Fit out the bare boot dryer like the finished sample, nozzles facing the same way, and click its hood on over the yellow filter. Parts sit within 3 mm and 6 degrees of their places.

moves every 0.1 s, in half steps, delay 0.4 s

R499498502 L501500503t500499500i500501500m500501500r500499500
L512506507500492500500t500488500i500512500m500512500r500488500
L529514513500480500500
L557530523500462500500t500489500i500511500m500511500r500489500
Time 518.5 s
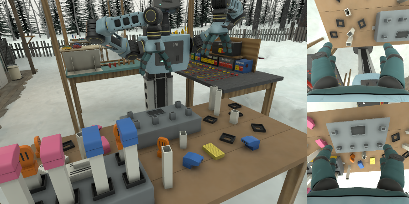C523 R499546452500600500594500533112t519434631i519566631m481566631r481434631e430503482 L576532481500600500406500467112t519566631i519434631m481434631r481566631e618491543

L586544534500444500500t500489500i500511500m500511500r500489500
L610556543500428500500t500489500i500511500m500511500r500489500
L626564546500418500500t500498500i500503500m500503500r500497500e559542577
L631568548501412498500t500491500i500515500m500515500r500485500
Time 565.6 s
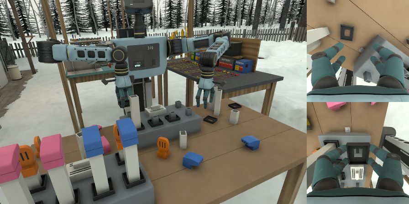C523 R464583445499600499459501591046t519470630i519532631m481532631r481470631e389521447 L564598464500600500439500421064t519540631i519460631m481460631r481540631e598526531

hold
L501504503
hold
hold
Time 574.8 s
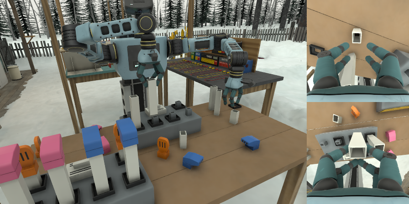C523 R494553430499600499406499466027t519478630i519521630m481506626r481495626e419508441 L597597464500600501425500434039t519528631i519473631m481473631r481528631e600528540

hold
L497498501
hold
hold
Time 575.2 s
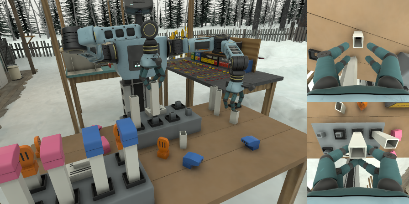C523 R495558436500600500408500460027t519478630i519521630m481506626r481495626e419510441 L598599464500600500424500435039t519528631i519473631m481473631r481528631e600529539

hold
hold
R494498500 L496498500
L494498500
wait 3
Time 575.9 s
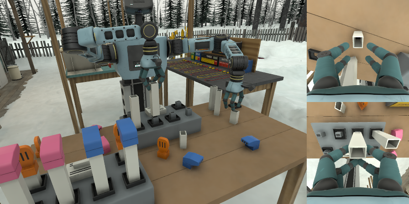C523 R495559436500600500408500460027t519478630i519521630m481506626r481495626e419510441 L597599464500600500424500435039t519528631i519473631m481473631r481528631e600529539

hold
R499508502 L501506503
R500516504499500502500 L501514503498500499500
R500522504 L501530503
R501524503 L499542502
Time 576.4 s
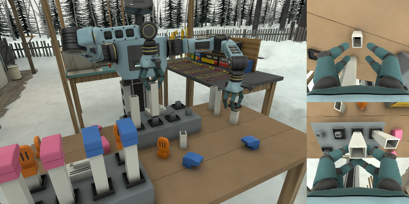C523 R494559436500600500408500460027t519478630i519521630m481506626r481495626e418510441 L597599464500600500424500435039t519528631i519473631m481473631r481528631e600529539

R499528502 L499546502e498506489
R497532501 L499540502t500494500i500506500m500506500r500494500
R497534501 L499528502t500489500m500511500r500489500
R497532503t500516495i500474489m500489494r500511494 L497520501t500495500i500506500m500505500r500494500
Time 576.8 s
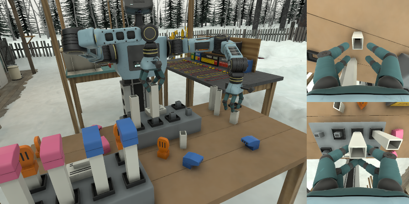C523 R495562436499600500408499460027t519478630i519521630m481506626r481495626e419511440 L597604464500600500424500435039t519528631i519473631m481473631r481528631e600530539

R497526501t500505498i500491497m500496498r500504498 L497510501t500494500i500506500m500505500r500494500
R497518501t500499500i500501500m500501500r500499500 Lt500498499i500502499r500498499
Rt500497500i500503500m500503500r500497500 Lt500490496i500513495m500514495r500486495
Rt500496500i500505500m500505500r500495500 Lt500483493i500525489m500524489r500476489
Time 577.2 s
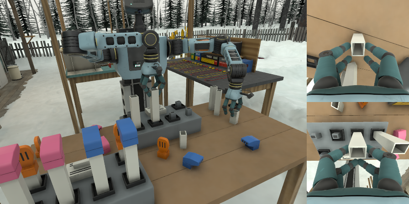C523 R495567436499600500408499460027t519478630i519521630m481506626r481495626e419513440 L598610464500600500424500435026t519520631i519478631m481480631r481520631e600531538

Rt500491500i500508500m500516503r500484503 Lt500479491i500532484m500529485r500471485
R497496501t500493501i500506500m500518504r500482504 L497496501t500481492m500520489r500480489
R497476501t500498501i500503500m500516504r500484504 L497478503t500480492i500533484
R497454501500498500500m500510503r500490503 L490458503500506500500
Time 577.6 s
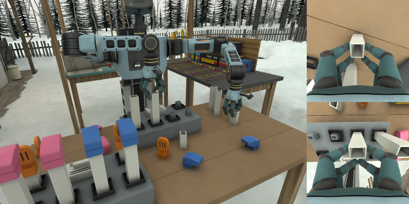C523 R495570436499600500408499460034t519475630i519524630m481509626r481492626e419514439 L597610464500600500424500435022t519518630i519480631m481491628r481509628e600531537

R503428499500494500500r500494501 L475440506500520500500i500532484
R507416494500488500500t500500501i500501501m500504501r500495501e517466511 L452432508500538500500
R519422484500474500500t500499500m500503500 L425430513501560498500
R531442473500458500500 L403428515501578498500
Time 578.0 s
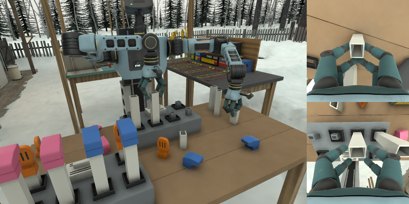C523 R495567436499600500408499460044t519470631i519529630m481526630r481474630e419513440 L597608464500600500424500435021t519517630i519480631m481495626r481505626e600530538

R549480459500438500500 L389428519500590500500i500531485m500516491r500484491
R562516448501422498500 L382430518502594501500
R565552445499416497500 L380430520502596501500e492472480
R564580447499418497500 L380430520502598501500t500481492i500530486m500515492r500485492e489464472
